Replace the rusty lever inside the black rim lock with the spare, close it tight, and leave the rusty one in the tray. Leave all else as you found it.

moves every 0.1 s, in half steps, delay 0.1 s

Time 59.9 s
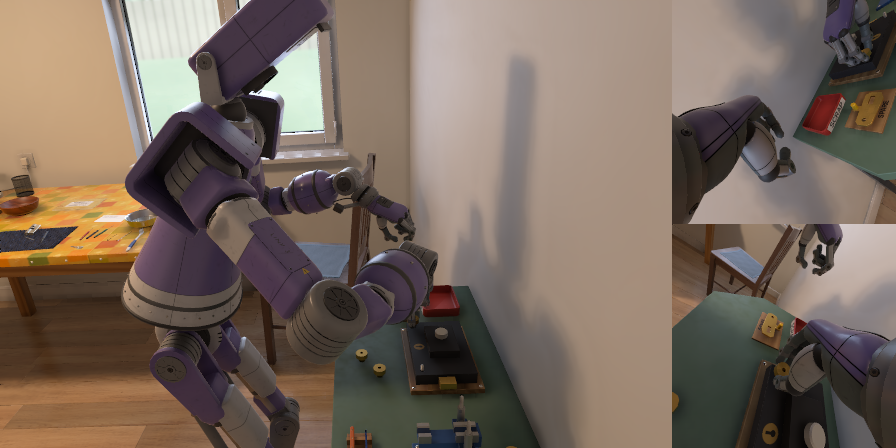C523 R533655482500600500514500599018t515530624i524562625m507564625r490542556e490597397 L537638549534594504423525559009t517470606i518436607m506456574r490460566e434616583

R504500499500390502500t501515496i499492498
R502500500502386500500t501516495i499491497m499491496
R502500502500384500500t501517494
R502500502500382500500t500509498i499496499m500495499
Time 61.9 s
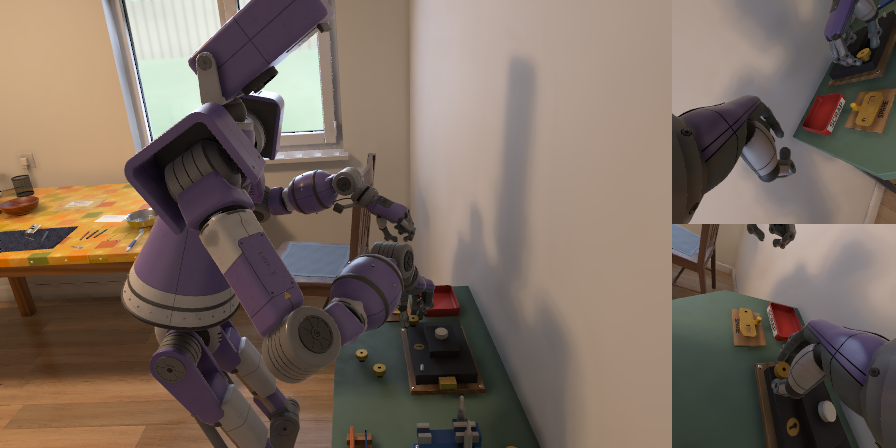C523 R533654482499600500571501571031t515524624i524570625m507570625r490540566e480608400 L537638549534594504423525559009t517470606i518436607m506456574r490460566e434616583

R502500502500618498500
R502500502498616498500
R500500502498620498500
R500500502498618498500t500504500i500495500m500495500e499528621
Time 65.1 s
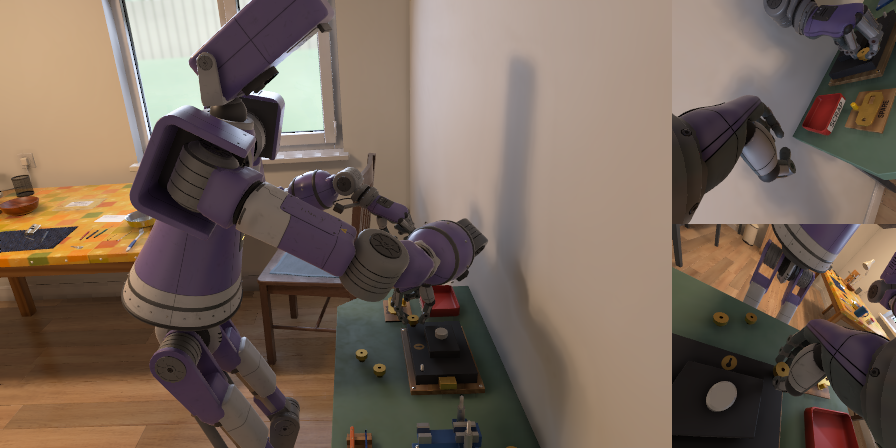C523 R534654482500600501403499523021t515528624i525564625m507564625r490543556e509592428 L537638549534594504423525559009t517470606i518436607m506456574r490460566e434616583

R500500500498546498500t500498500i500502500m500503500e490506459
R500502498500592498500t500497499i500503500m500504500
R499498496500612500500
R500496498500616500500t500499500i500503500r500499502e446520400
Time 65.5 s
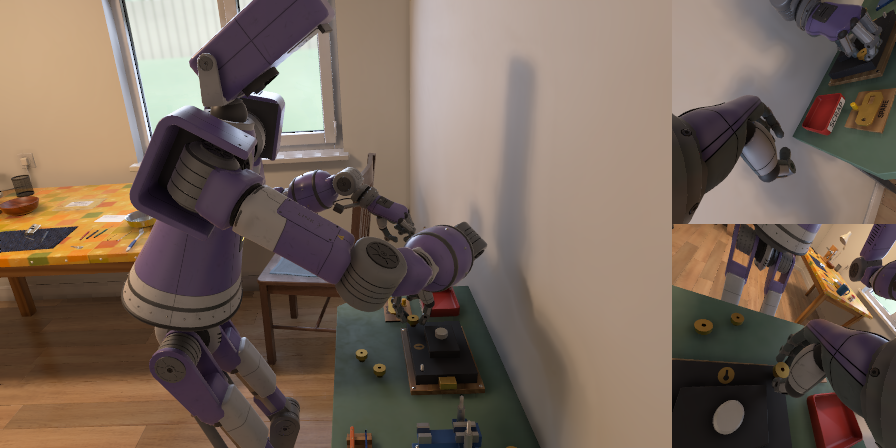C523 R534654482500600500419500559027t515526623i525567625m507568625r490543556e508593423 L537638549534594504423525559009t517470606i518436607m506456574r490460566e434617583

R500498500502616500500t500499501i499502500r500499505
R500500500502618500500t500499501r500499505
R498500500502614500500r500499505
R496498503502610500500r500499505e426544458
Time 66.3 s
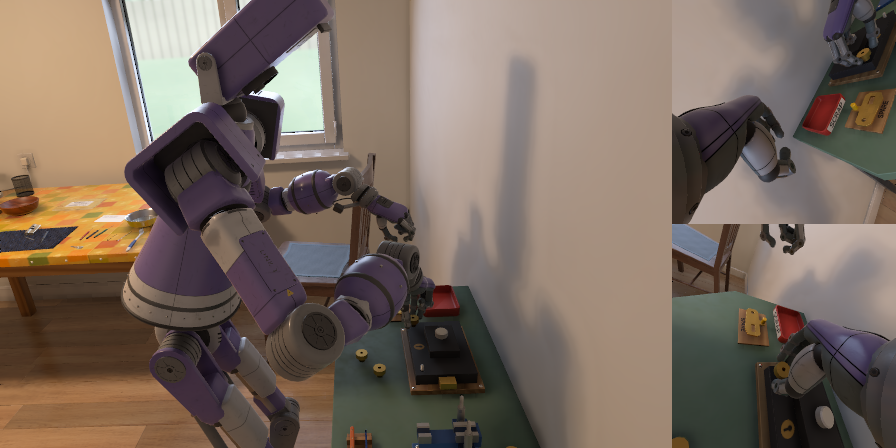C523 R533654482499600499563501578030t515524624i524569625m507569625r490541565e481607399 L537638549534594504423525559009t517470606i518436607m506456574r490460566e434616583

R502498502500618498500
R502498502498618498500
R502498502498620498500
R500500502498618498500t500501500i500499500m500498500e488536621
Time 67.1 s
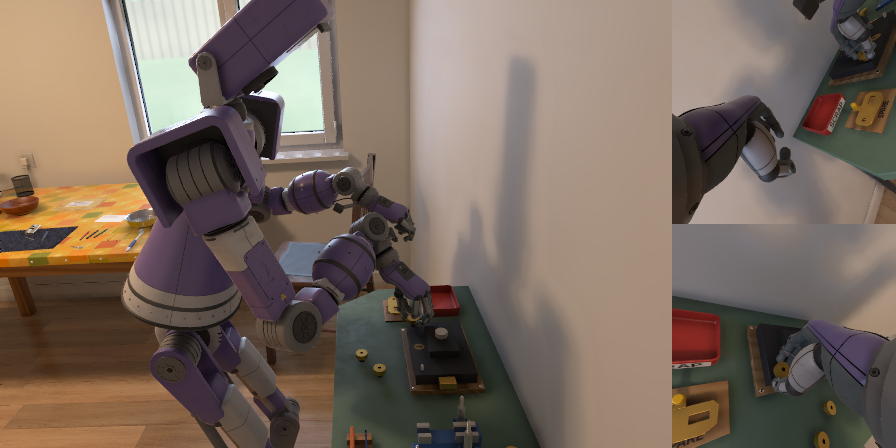C523 R534654483499600501573501432024t515528624i524566625m507566626r490540566e470626440 L537638549534594504423525559009t517470606i518436607m506456574r490460566e434616583

Rt500501500i500499500m499498499
Rt501510497i499495498m499493497r500500499
R500500500500496500500t502522492i498489496m500488495r500500497
R500500498500460500500t503529488i498485495m500485493
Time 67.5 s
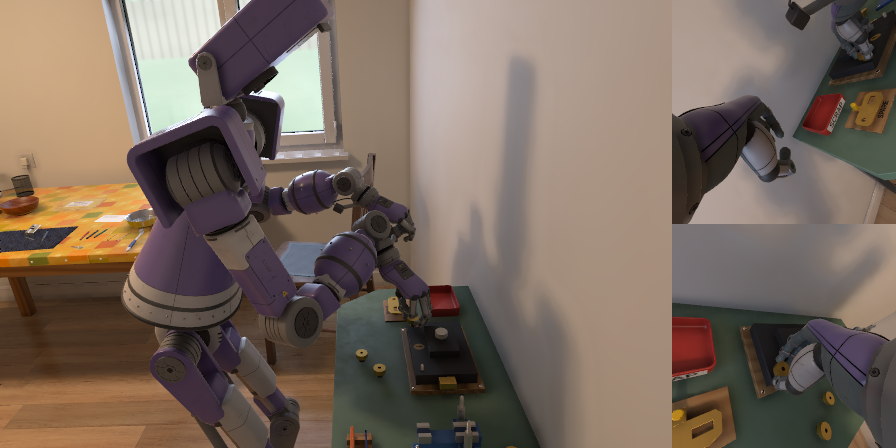C523 R534654483500600500569500428019t515531624i524564625m506565625r490540565e471626444 L537638548534594504423525559009t517470606i518436607m506456574r490460566e434616583

R500498498500416500500m500485493r500500497
R500498498500390500500t503529488i498485495m499484494r500500497e501486379
R502498500502384500500t503527489m499485494
R502498500502384500500t502525490i497487496m499487495r500500497
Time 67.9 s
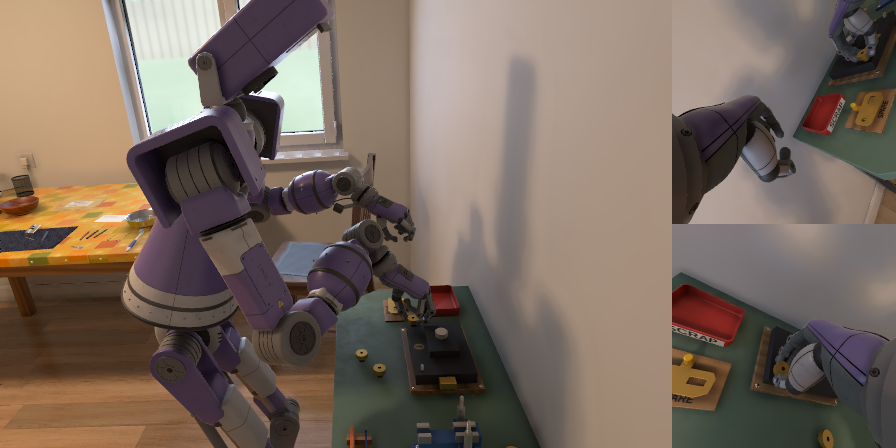C523 R533655482499600500600501490017t516531624i525563625m506563625r490540561e471624422 L537638548534594504423525559009t517470606i518436607m506456574r490460566e434616583

R500500500502382500500t501522492i497489497m500489496e528442383
R500500500502382500500t501519493i498491497m500491496r500501497
R500500500502386500500t501517495i499492498m500492497
R500500500502386502500t500514496i499493498m500493497r500501498
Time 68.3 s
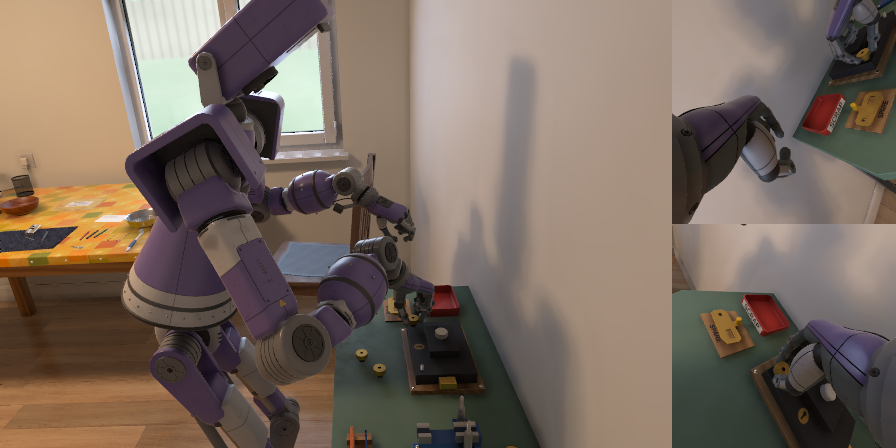C523 R533655482500600499580501560017t516531624i524563625m506563625r490541558e476614405 L537638548534594504423525559009t517470606i518436607m506456574r490460566e434616583

R500500500502390502500t500513496i499494498r500501499
R500500500502392502500t500512496m500494497r500501499
R502500500502396502500t500513496m500494498r500501499
R502500500500390502500t500516495i499493498m500492497
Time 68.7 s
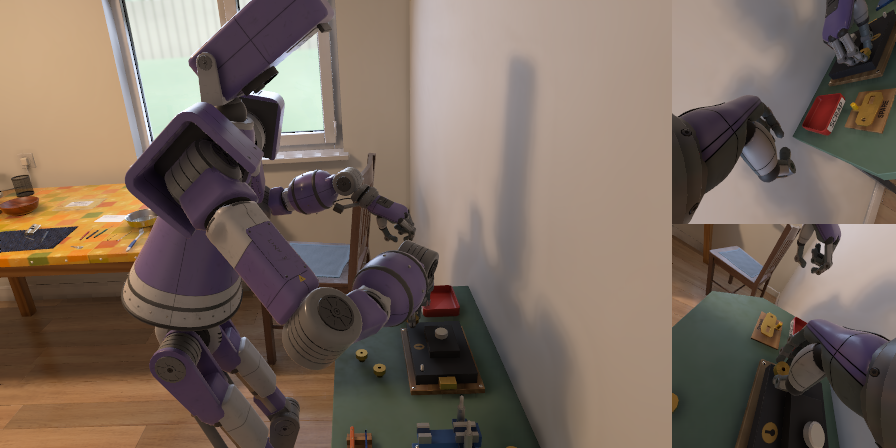C523 R534654482500600499513501599018t516531624i524564625m506564625r490542556e488601398 L537638549534594504423525559009t517470606i518436607m506456574r490460566e434616583

R500500500500388500500t501519494i498491498m500491497
R500500502502384500500t501520493i498490497m500490496
R500500502500386500500t500518494
R500500502500384500500t500509497i499495498m500495498e558470599
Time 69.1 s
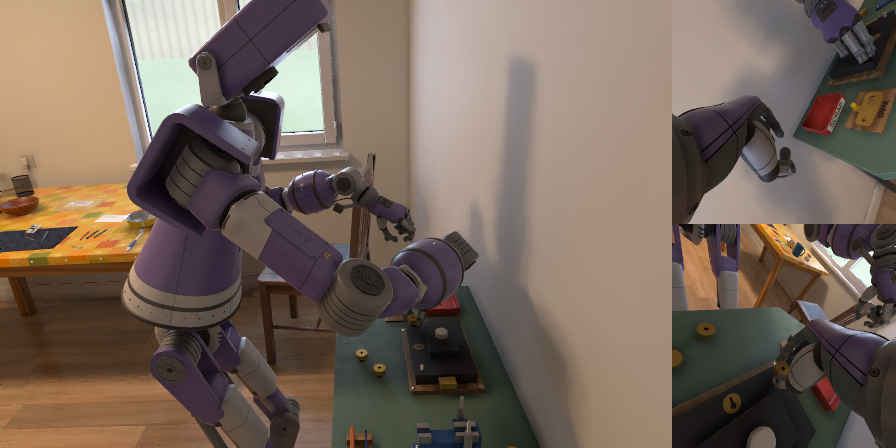C523 R534654482500600501437500578018t516531624i524564625m506563625r490543556e501596411 L537638549534594504423525559009t517470606i518436607m506456574r490460566e434616583

R498500502498384500500t499500500i501500500m500501500
R500498502498414500500t500499500i500501500
R500498500498456500500t500499500i500502500m500502500
R498500500498518500500t500498500i500502500m500502500
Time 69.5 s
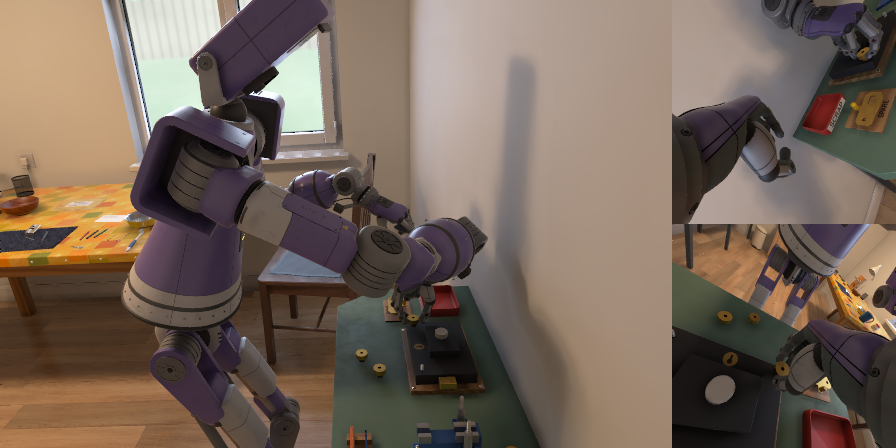C523 R534654482500600501402500520021t516529624i524566625m506565625r490543556e510591430 L537638549534594504423525559009t517470606i518436607m506456574r490460566e434616583

R498500498498572500500t500497500i500503500m500504500
R498500498500604500500t500497500e461522408
R498498498500616500500m500502500
R498496498500616500500t499498500m500501500r500498504
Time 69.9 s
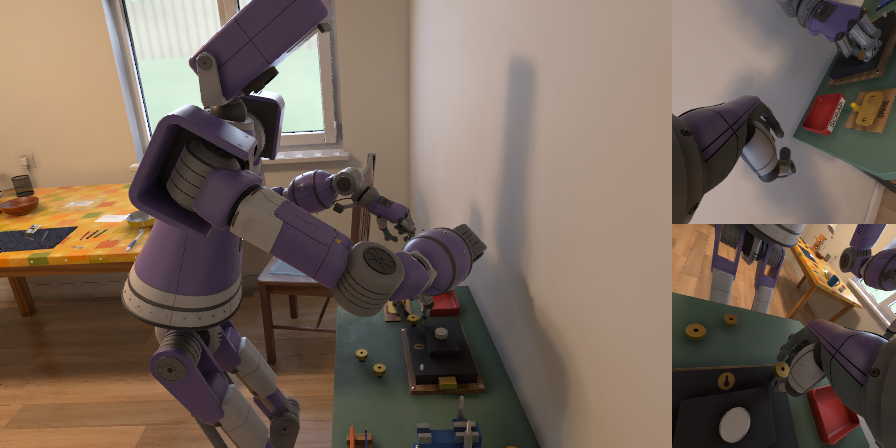C523 R534654482500600500426500567028t516526624i524569625m506569625r490543556e506593420 L537638549534594504423525559009t517470606i518436607m506456574r490460566e434616583

R498500498502616500500r500497506
R498500500502614500500i500501500r500498508
R498498502502612500500t500499500e434528445
R496498503502610500500r500500504e424554474
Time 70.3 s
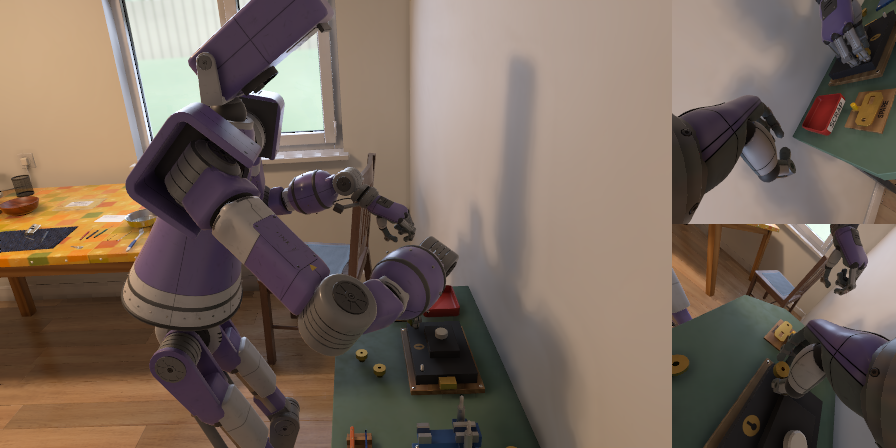C523 R534654482500600499500501600030t515525624i524569625m506569625r490540563e494597402 L537638548534594504423525559009t517470606i518436607m506456574r490460566e434616583

R498500502502608500500
R498500500500612498500e430568520
R500498502500616498500r500500501
R500500502500616498500
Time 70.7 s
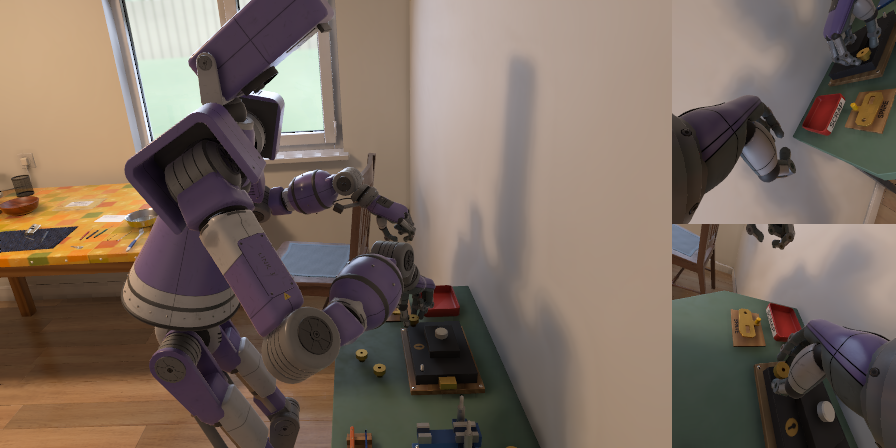C523 R533654482499600500571501571030t515524624i524570625m506569625r490540565e479609400 L537638548534594504423525559009t517470606i518436607m506456574r490460566e434616583

R502498502500618498500
R502500500498616498500
R500500500498616500500e484542619
R498502502498618500500t500503500i500495500m500495500e501524621
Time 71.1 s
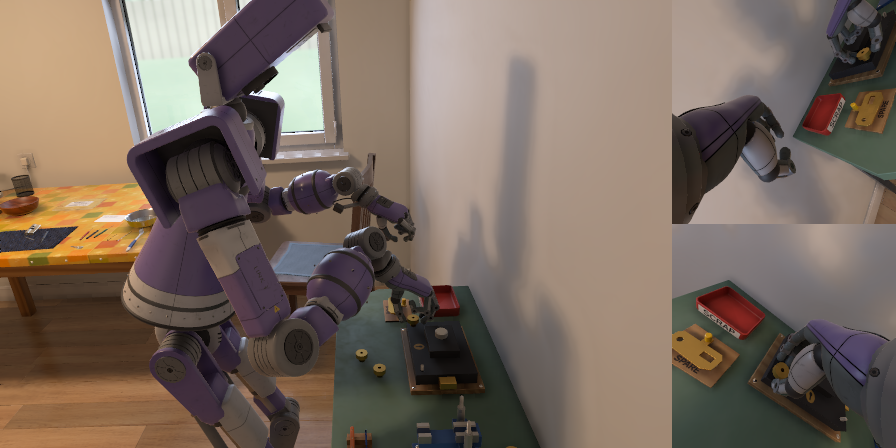C523 R534654482499600501600501495030t515524624i524570625m506569625r490540566e470623418 L537638549534594504423525559009t517470606i518436607m506456574r490460566e434616583

R498502502498618498500
R498502502496594501500t500503501i500495500m500495500
R496500503496550501500t500503501i500496500m500497500
R498500500498516500500t499503500m501500500
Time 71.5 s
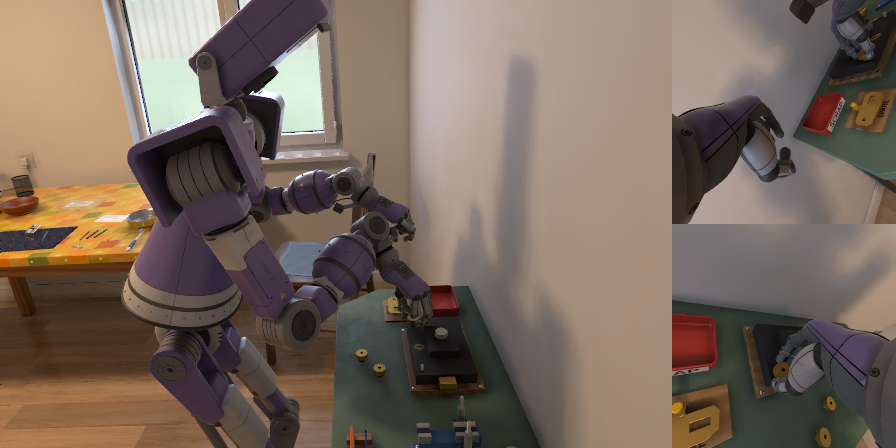C523 R534654483500600501571501429023t516527624i524565625m506565625r490540566e469626442 L537638549534594504423525559009t517470606i518436607m506456574r490460566e434616583

R498500500t500502499i499498499m500498499
Rt500509497i499495498m500494498r500501498
Rt501515495i498492497m499491496r500500497
R500500500500494500500t501515496r500500497
R500500500500458500500t501515495i498491497m500491496r500500497e501500451
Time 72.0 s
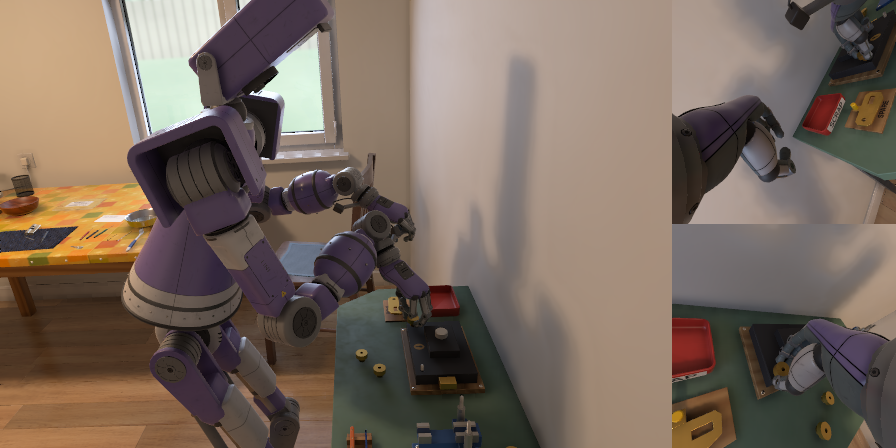C523 R534654482500600500569500428019t515530624i524564625m506564625r490540564e470626444 L537638549534594504423525559009t517470606i518436607m506456574r490460566e434616583

R500498500500416500500t502517494i499490497m500490496r500500497
R500498498500392500500t502518494r500500497e501488379
R500500498500384500500t501519494i499489497r500500497
R500498500502384500500t501522493i498488497m500489496r500501497e517456374
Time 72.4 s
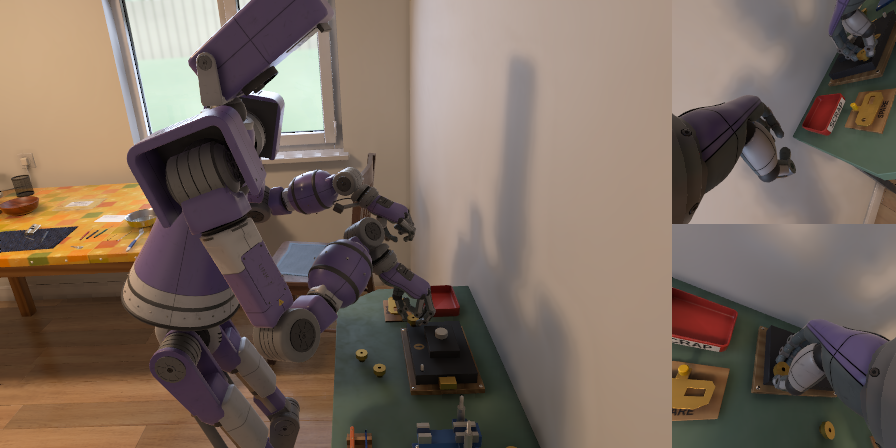C523 R534654482500600500595500470018t516531624i524563625m506563625r490540561e470625428 L537638548534594504423525559009t517470606i518436607m506456574r490460566e434616583

R500498500502386500500t501523492i497488496r500501497
R500500500502384502500t501520493i498489497
R500500500502384502500t501517494i498491497m499491496r500501498
R500500498502388502500t501515495i499492497m499492497
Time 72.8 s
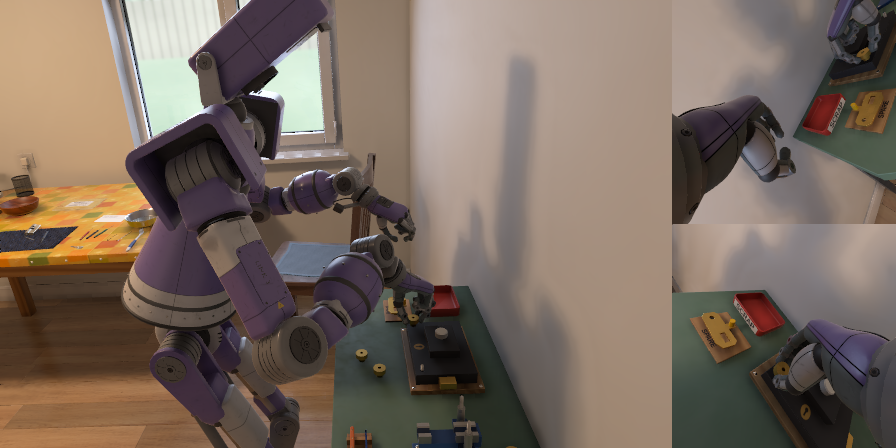C523 R534654482500600499586501552017t515531624i524563625m506563625r490541557e475615405 L537638548534594504423525559009t517470606i518436607m506456574r490460566e434616583

R500500498502390502500t501513496i499493498m500493497r500502499
R502500500502392502500t501512497e568440497
R502500500502394502500t501513496
R502500500500392500500i498493498
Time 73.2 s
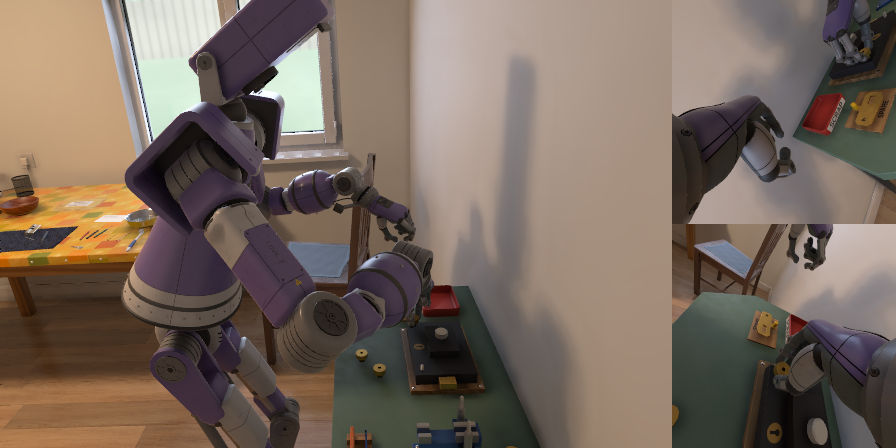C523 R534654482500600500522500598018t515530624i524563625m506563625r490543556e488601398 L537638549534594504423525559009t517470606i518436607m506456574r490460566e434616583

R502500500500388500500
R502500500500386500500
R500500502500386500500t501512497
R500500502500382500500t500506499i500496499m500497499
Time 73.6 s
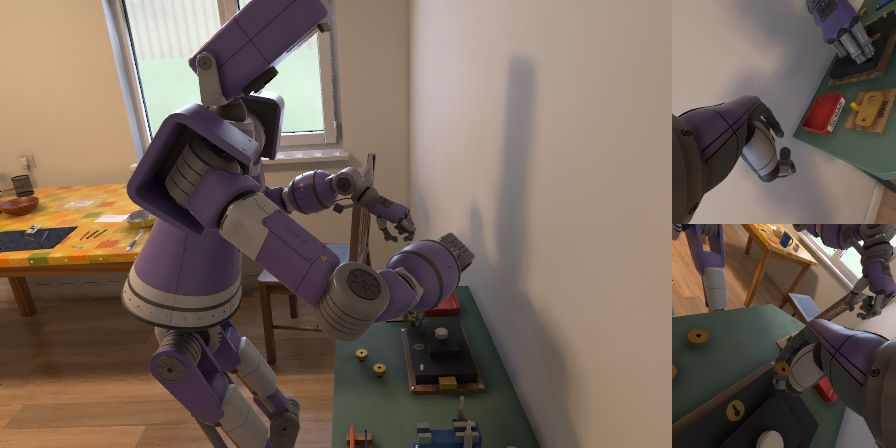C523 R534654482500600500446500584018t515530624i524563625m506563625r490543556e501596411 L537638549534594504423525559009t517470606i518436607m506456574r490460566e434616583

R500500502500384500500t499500500i501500500m500501500
R502498502500416500500t500499500i500501500
R502498500500460500500i500502500m500502500
R500500500498516498500t500499500i499502500m500502500e498498486
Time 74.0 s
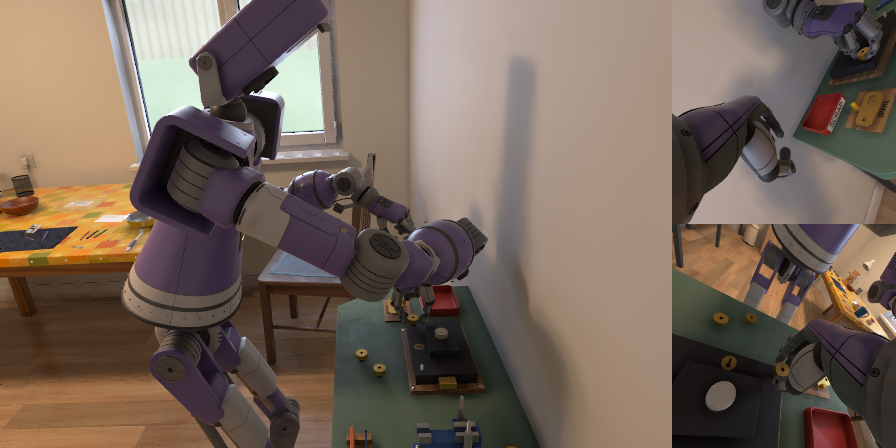C523 R534654482499600501403499523021t516528624i524564626m506564625r490543556e510591430 L537638549534594504423525559009t517470606i518436607m506456574r490460566e434616583

R500500498498572498500t500497500i500503500m500504500
R500500498500604500500t500496500i500503500
R500498498502614500500t500497500i500503500r500499502
R498498498500618500500m500501500r500498506e442520399
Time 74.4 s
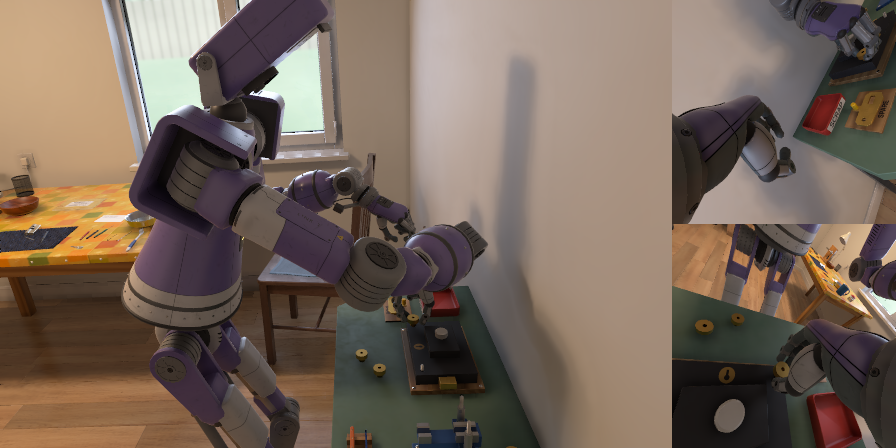C523 R534654482500600500419500558027t516526624i524568626m506568625r490543556e506594420 L537638549534594504423525559009t517470606i518436607m506456574r490460566e434616583

R498498500500614500500m500501500r500497506
R498500500502614500500t499499500i500501500r500498506
R498500500502610500500r500499505
R498498500502606500500e440530462
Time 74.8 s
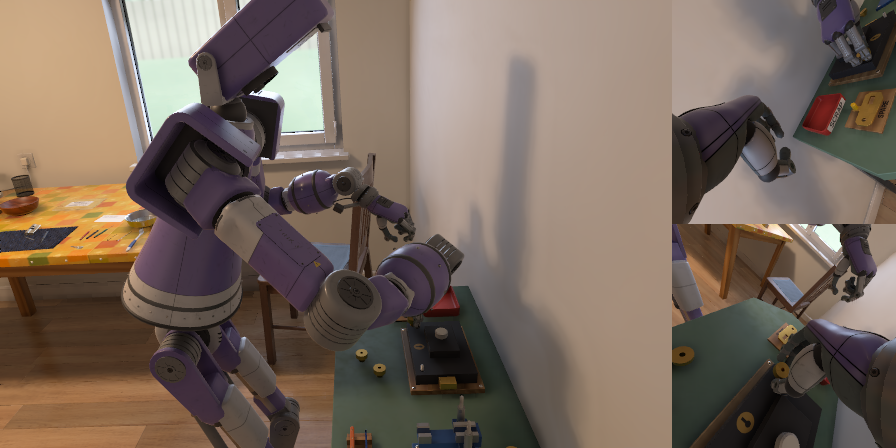C523 R534654482499600499498501600031t515524624i524570626m506570625r490540563e491598399 L537638549534594504423525559009t517470606i518436607m506456574r490460566e434616583

R498498502502604498500
R498500502502604498500r500500501
R500500502500612498500
R500498502500614498500
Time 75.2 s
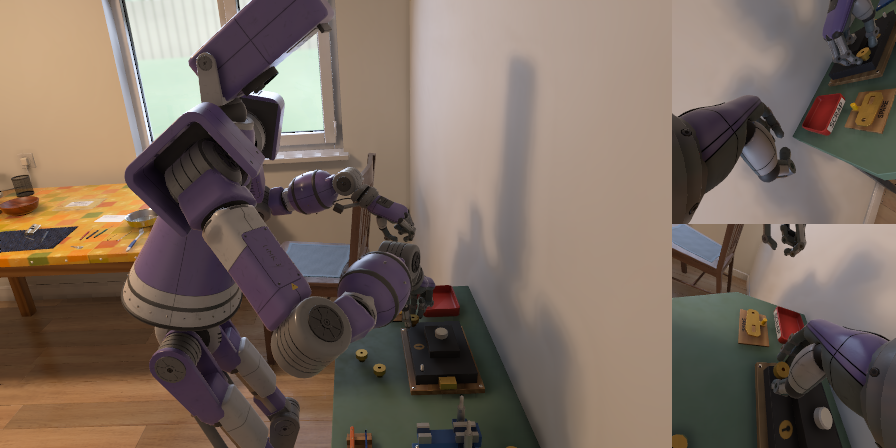C523 R533654482499600500561501579031t515524624i524570626m506570625r490540566e482605398 L537638549534594504423525559009t517470606i518436607m506456574r490460566e434616583

R502498502500616498500
R502500502500618498500
R500500502498616498500
R498502502498616500500t500504500i500495500m500497500e489538627
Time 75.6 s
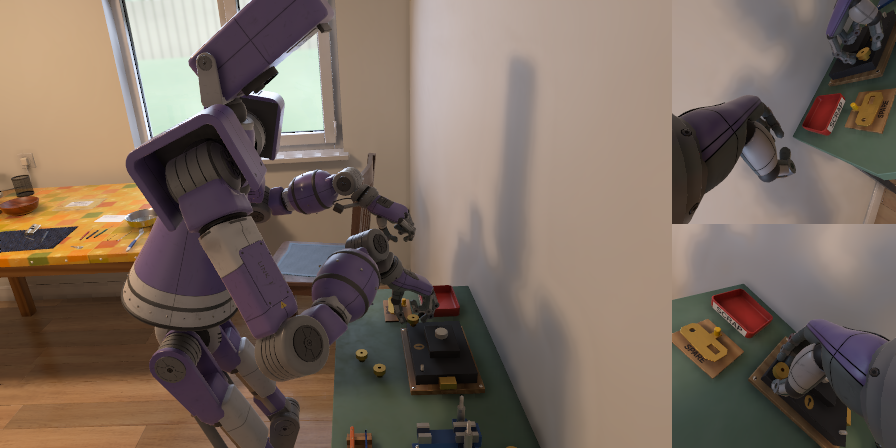C523 R534654482499600501600501509031t515524624i524570626m506570625r490540566e474620414 L537638549534594504423525559009t517470606i518436607m506456574r490460566e434616583

R500502502498614500500t500505500i500494500m500495500
R500502502496602501500i500494500
R496502501496560501500t500504500m500496500
R496500501t501507498i499496499m500497499
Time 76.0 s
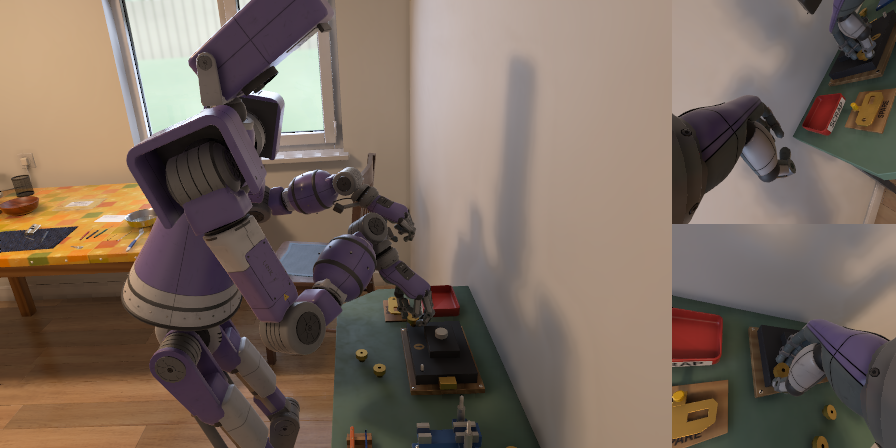C523 R534654482500600501576501434023t515528624i524564626m506566625r490540566e472626439 L537638549534594504423525559009t517470606i518436607m506456574r490460566e434616583

Rt502519494i498490496m500491496r500500497
Rt502519494i498489496
R500500500500486500500t502520493i498488496m499490496r500500497
R500500500500446500500r500500497e502498439
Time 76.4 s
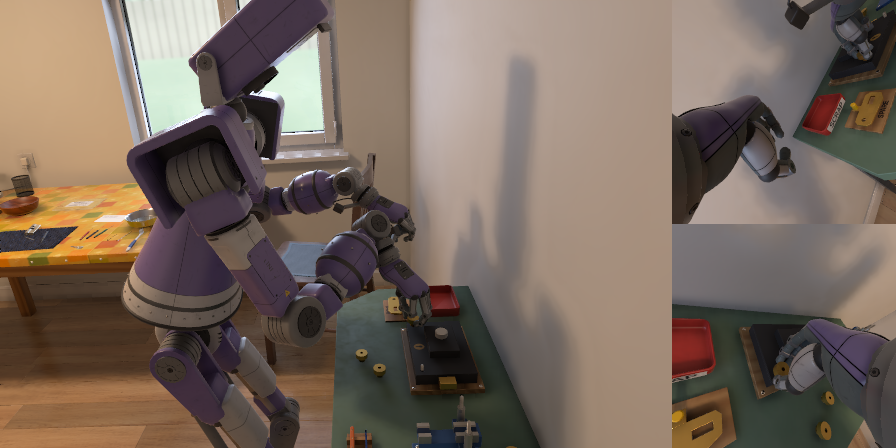C523 R534654483500600500569500428018t515531624i524563625m506564625r490540564e472626442 L537638548534594504423525559009t517470606i518436607m506456574r490460566e434616583

R500500498500410500500t501515495i499491497m500493497r500500497
R500500498500392500500r500500497
R500500498500390500500t501517494i498490497m500493497r500501497e510466380
R500500500500388500500t501519494i498489497m500492497
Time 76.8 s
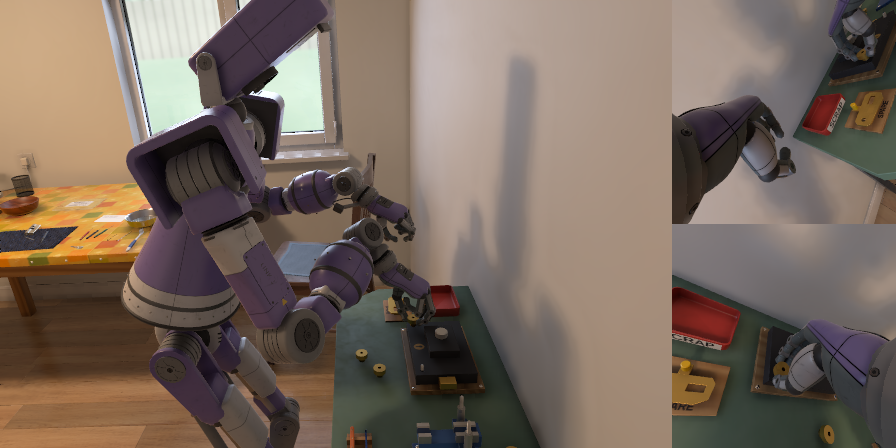C523 R534654482500600500596500474018t516531624i524563625m506564624r490540560e472624426 L537638548534594504423525559009t517470606i518436607m506456574r490460566e434616583

R500500498502390502500t501520493r500501498
R500500498502388502500r500501498
R500500498502388502500t501518494
R500500500502392500500t501517495i498490497r500501499
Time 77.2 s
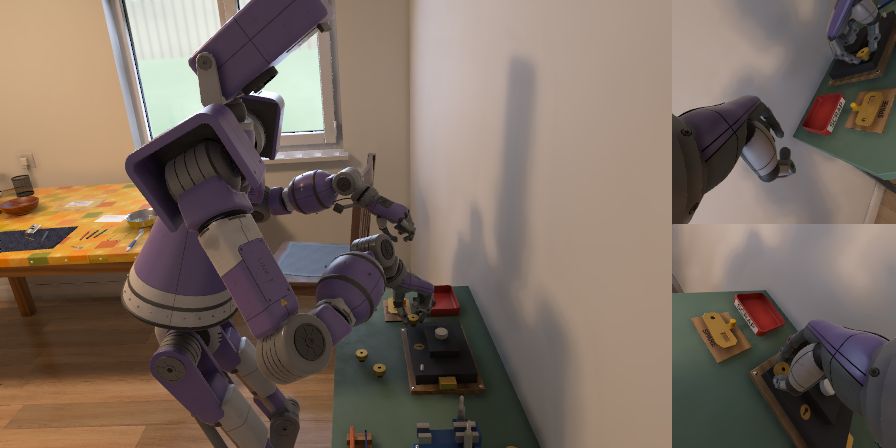C523 R533654482500600499586501552018t515531623i524563625m506564625r490542557e477613404 L537638549534594504423525559009t517470606i518436607m506456574r490460566e434616583

R502500500502394500500t501516495m500492497r500501499
R502500498502396502500i498491497m500493497
R502500498500394502500t502515495i499492497
R502500500500394500500
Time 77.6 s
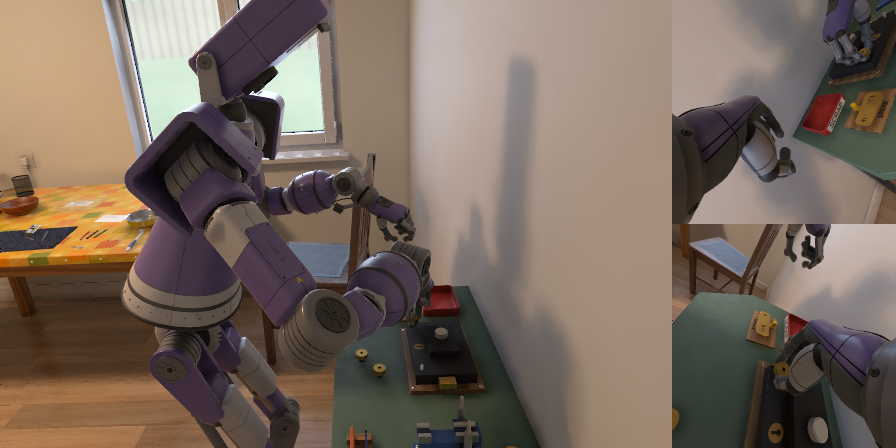C523 R533654482500600500525500597018t514531624i524563625m506564625r490543556e488599398 L537638549534594504423525559009t517470606i518436607m506456574r490460566e434616583

R502500502500390500500
R502500502500388502500t502517494i498490497m499492497
R502500502500388502500t502519494m499491497
R500498502500388500500t502520493i498489496
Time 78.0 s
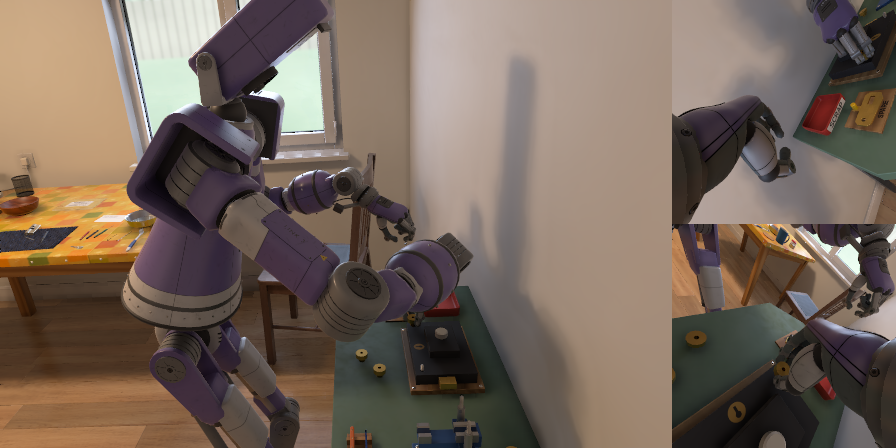C523 R534654482500600500449500586018t515531623i524563625m506564624r490543556e501595410 L537638548534594504423525559009t517470606i518436607m506456574r490460566e434616583

R500498502500390500500t501516495i498490497m500492497
R500500502500390500500t500506498i499497499m500498499
R500500502500398498500t500499500i500501500m500501500e528472583
R500498502498434498500t500499500i500502500m500502500
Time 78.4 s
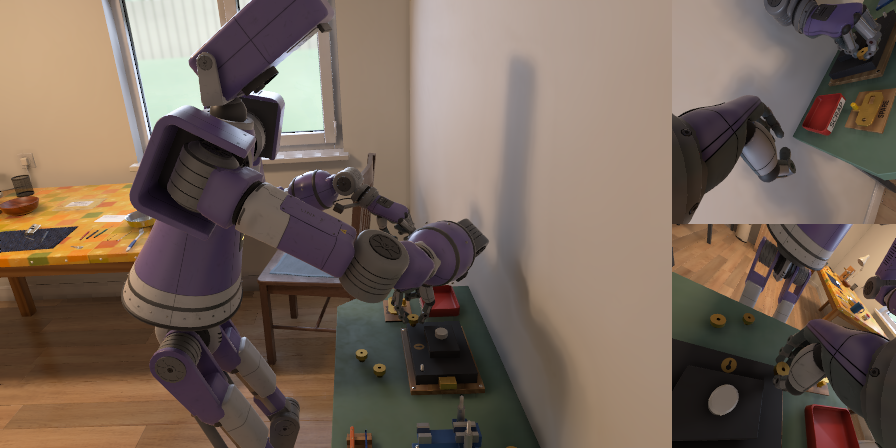C523 R534654482499600501403499523018t515530624i524563625m506564625r490543556e510591430 L537638549534594504423525559009t517470606i518436607m506456574r490460566e434616583

R500498502498480498500t499499500i500502500m500503500
R500500500498540500500t499498500i500502500m500503500
R500500500500584500500t499497500i500503500m500503500
R500500498500606500500i500502500m500501500e471524409
